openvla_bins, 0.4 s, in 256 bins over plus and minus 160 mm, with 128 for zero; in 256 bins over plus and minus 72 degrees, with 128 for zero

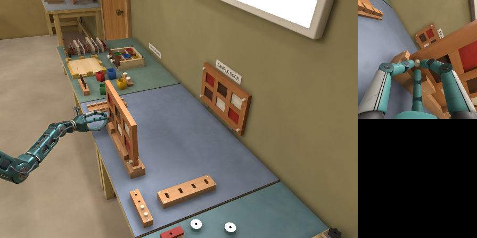R -383 -3 1507, 91 -22 36, 38 5 -92, 16, tips 0 -17 151, 14 8 152, -14 8 152. Base. Camera 939, 4 -82 -57

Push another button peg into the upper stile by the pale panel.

124 153 88 135 130 148 44 128 127 129 129 129 128 127 129 129 128 128 128
